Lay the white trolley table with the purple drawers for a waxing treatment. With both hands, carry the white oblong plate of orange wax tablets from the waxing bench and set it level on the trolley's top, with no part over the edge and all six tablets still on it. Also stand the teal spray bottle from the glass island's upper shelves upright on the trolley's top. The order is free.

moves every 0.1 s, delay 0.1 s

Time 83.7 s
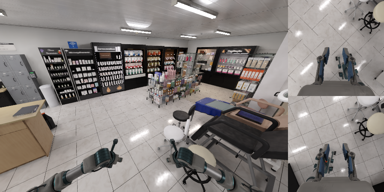C525 R550668355489588547598500522040e619645298 L455669354512587548597500477040e380646293 E500525

B558529526
B557529525
B555527524
B553526523
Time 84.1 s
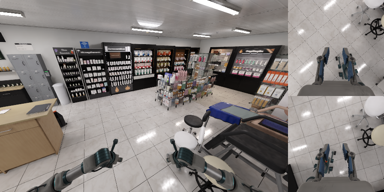C525 R550668355489588547598500522040e622645293 L456669354512587548597500477040e382646291 E500525

B550525522
B548524521
B545522519
B541520518
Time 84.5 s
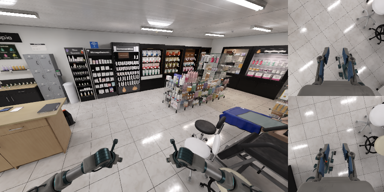C525 R550668355489588547598500522040e621645296 L456669354512587548597500477040e381646292 E500525

B538519517
B536517515
B532515513
B528514512
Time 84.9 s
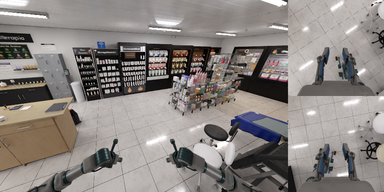C525 R550668355490588547598500522040e623645293 L456669354512587548597499477040e383646291 E500525

B524512511
B521510509
B517508507
B513506506
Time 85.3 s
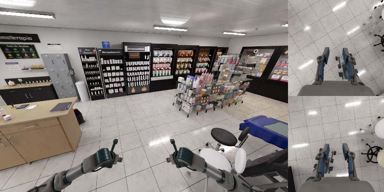C525 R550668355490588547598500522040e623645293 L456669354512587548597499477040e383646291 E500525

B509504504
B505502502
hold
B503500500
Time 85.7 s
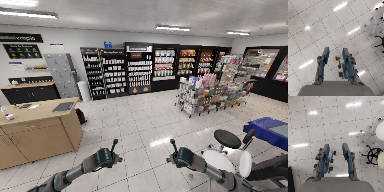C525 R550668355490588547598500522040e623645293 L456669354512587548597499477040e384646291 E500525

B507500499
B512501499
B516501498
B520501498
